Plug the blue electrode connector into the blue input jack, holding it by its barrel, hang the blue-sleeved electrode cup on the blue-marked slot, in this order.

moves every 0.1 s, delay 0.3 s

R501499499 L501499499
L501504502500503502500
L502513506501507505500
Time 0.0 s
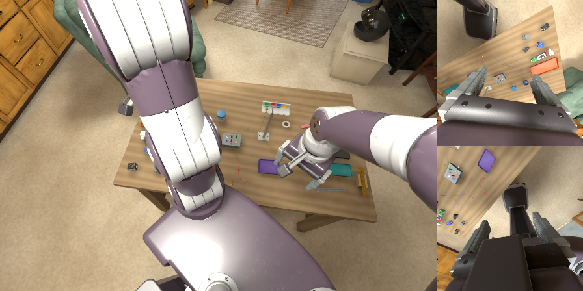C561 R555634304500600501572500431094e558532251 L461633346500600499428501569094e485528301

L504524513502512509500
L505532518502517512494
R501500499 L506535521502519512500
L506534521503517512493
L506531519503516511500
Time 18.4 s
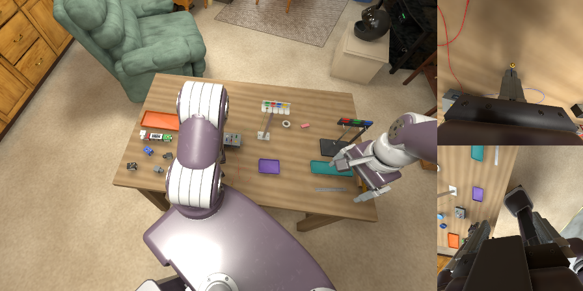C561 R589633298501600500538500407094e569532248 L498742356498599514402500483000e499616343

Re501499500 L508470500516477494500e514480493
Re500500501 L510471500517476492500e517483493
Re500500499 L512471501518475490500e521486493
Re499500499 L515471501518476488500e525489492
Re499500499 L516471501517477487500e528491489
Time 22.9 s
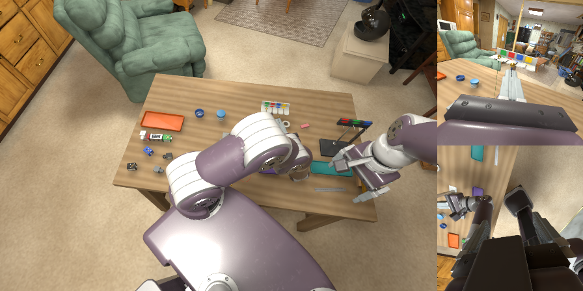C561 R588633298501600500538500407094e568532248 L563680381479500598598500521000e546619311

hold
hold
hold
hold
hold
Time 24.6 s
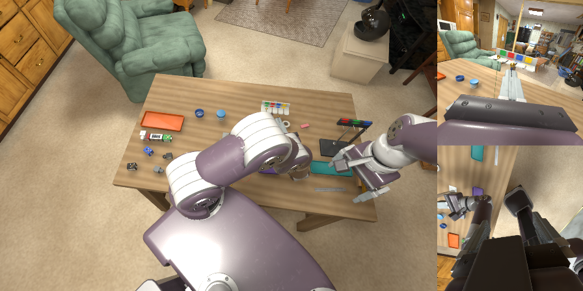C561 R588633298501600500538500407094e568532248 L563680383479500598598500521000e546620312

L500499507
L500499507500501500500
L500499508
L501499508
L501500507
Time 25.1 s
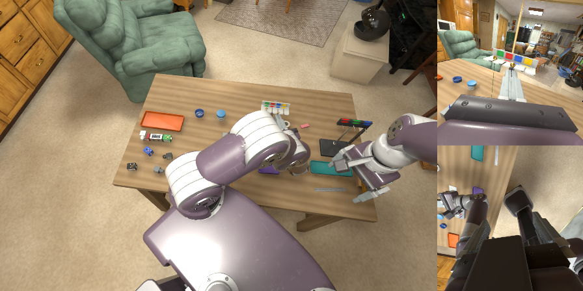C561 R588633298501600500538500407094e568532248 L564680387479500598598500521000e546621315

L500501505
L499501504
L500500502
hold
hold
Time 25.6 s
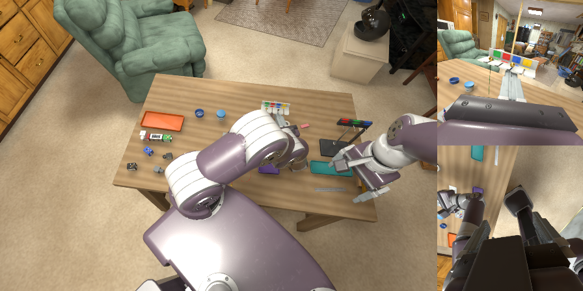C561 R588633298501600500538500407094e568532248 L564681391480500598598500520000e545622317

hold
hold
L499499500500500500514
hold
hold
hold
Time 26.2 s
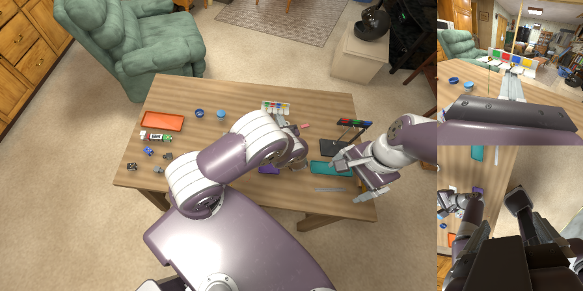C561 R588633298501600500538500407094e568532248 L564681391480500598598500520012e545622317

L499499498
L500500494
L501501489500500500506
L503502483
L504501478500500500505
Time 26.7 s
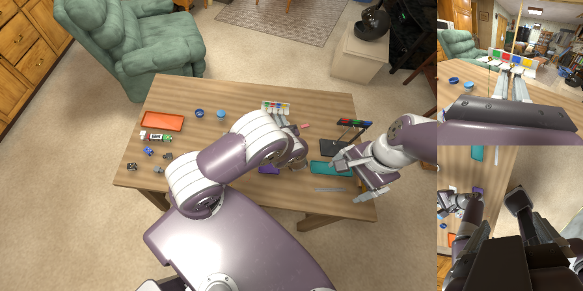C561 R588633298501600500538500407094e568532248 L564681390480500598598500520014e545622316

L505500473
L505499471
L504500474
L503500480
L501500487
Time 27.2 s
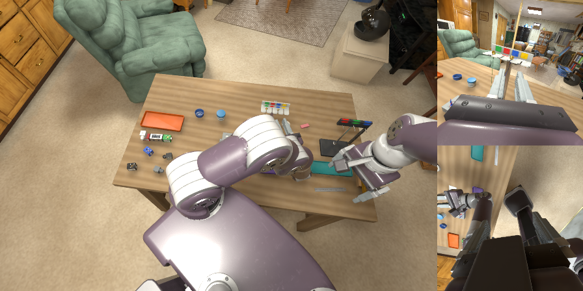C561 R588633298501600500538500407094e568532248 L567682379480500598598500520024e548622309

L500499493
hold
L499499499
hold
hold
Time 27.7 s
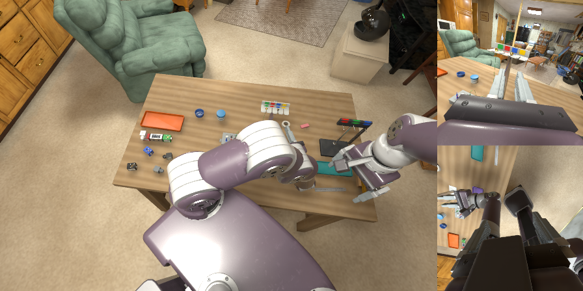C561 R588633298501600500538500407094e568532248 L568682373480500598598500520024e549622305

hold
hold
hold
hold
hold
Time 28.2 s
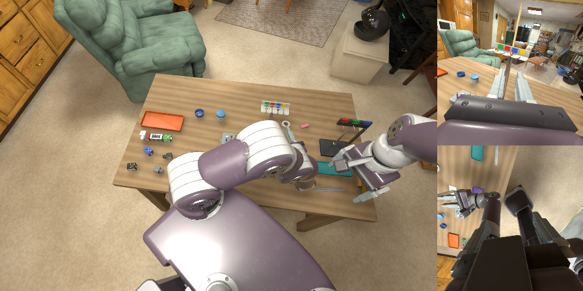C561 R588633298501600500538500407094e568532248 L568682373480500598598500520024e549622305

hold
hold
hold
hold
hold
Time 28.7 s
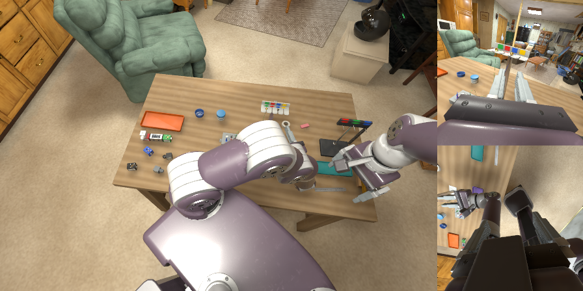C561 R588633298501600500538500407094e568532248 L568682373480500598598500520024e549622305

done
